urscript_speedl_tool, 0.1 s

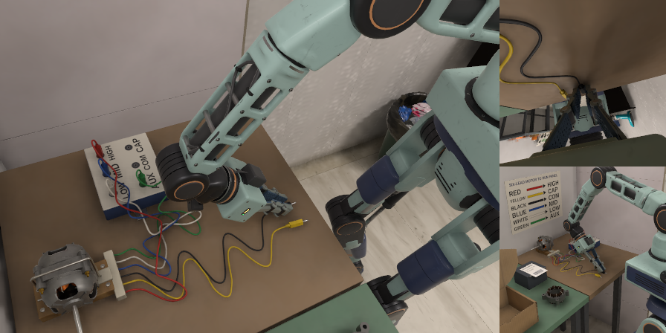R 128 680 432, 64 71 29, -41 0 91, 12. Base. Camera 705, 8 79 61, 100 -10 0

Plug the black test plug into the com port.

speedl(in_tool([-0.027, 0.002, -0.036, -0.01, 0.05, 0.01]), a=5)
rq_move(255)
set_base([0.000, 0.000, 0.00])
